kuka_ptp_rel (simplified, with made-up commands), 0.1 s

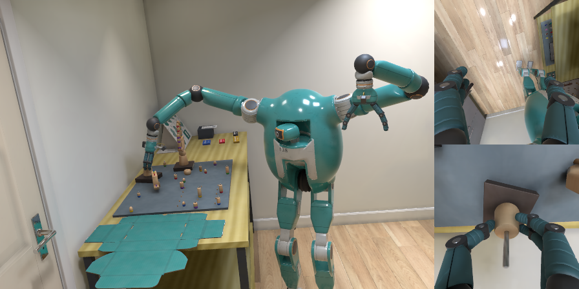R joints 60 115 -85 79 107 -55 -42, 285 -756 939, 6 -25 -97, 94 35 -3, 35, tips 0 -27 145, 12 22 146, -12 27 146. L joints 95 92 -51 107 -65 112 -45, 368 348 1178, 0 0 -100, 0 -100 0, 126, tips 0 75 145, 12 -74 147, -12 -74 147. Torso joints 476. Base. Camera 1920 511 1560, -86 -44 -26, -43 90 -11

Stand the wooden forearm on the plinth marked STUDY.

R: PTP_REL {A1 -0.07, A2 0.40, A3 0.03, A4 0.82, A5 -0.23, A6 0.16, A7 0.49}
R: GRIP(18.0)
R: SET_index({index_x 0.0, index_y 1.7, index_z 0.2})
